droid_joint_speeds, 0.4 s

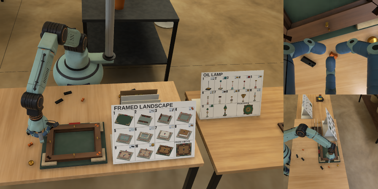R joints 18 38 78 3 56 28, 549 -178 69, 0 1 -100, 68 -74 -1, 20, tips 0 -18 132, 16 9 133, -16 9 132. Torso joints 266. Base. Camera 1520 69 1221, -72 18 -67, 17 98 8

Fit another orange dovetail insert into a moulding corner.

[0.22, 0.15, -0.01, 0.04, -0.14, -0.21, 0.86, 0.000, 0.000, 0.000, 0.000, 0.000, 0.000, 0.000, 0.000, 0.000, 0.000, 0.000, 0.000, 0.000]
